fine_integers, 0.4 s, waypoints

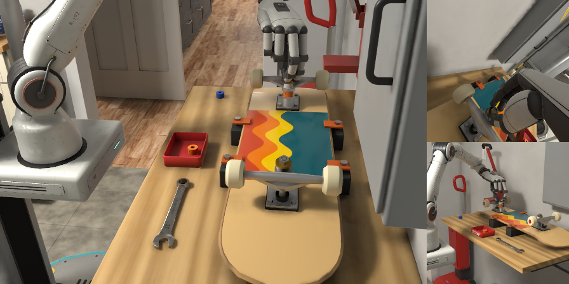R 643 194 141, 1 -26 -97, 40 -89 24, 14, tips 21 49 177, 34 84 178, 9 84 178, -14 57 93, -30 56 85. Base. Camera 647 -903 573, -16 85 -50, 99 16 -4
64348,19439,14104,28237,5880,-551,1410,2105,4860,17703,3361,8365,17826,861,8436,17786,-1417,5744,9349,-3015,5563,8460,0,0,0

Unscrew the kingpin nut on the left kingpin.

64300,19305,14123,27338,9342,-888,0,2221,5811,17443,3269,7930,17637,864,8099,17630,-1417,5744,9049,-3015,5563,8160,0,-1,-1
